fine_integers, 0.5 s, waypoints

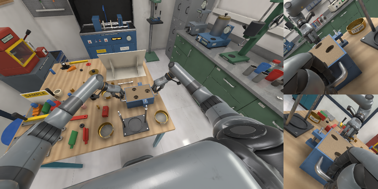R 583 -283 925, 2 16 -99, 6 99 16, 5, tips 16 39 123, 25 61 124, 6 61 125, -14 43 56. L 601 23 927, 0 -15 -99, 6 99 -15, 8, tips 16 -39 123, 25 -63 124, 6 -63 125, -14 -43 56. Base. Head -16 52. Camera 124 -21 1529, 59 -17 -79, -28 -96 0
58299,-28333,92465,967,31159,2476,528,1621,3918,12273,2480,6122,12428,560,6070,12455,-1359,4315,5635,60065,2327,92700,-915,-31311,2384,756,1616,-3890,12254,2499,-6331,12447,560,-6261,12495,-1358,-4301,5594,0,0,0,-2794,9041

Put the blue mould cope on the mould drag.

58214,-28374,92631,825,31179,2506,2615,1625,2566,12373,2557,6732,12428,560,6975,12462,-1339,4099,6553,59939,2381,92804,-838,-31345,2429,2547,1646,-2640,12354,2564,-6815,12446,560,-6724,12402,-1338,-4081,6533,-34,0,-6,-2665,9025
